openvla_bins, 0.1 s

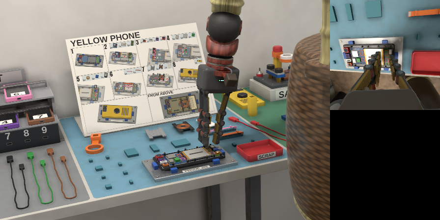R 114 65 1369, -10 95 28, 95 0 32, 21. Base. Camera 1386, -7 -94 -33

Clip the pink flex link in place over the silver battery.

130 125 136 129 129 126 112 128 128 128
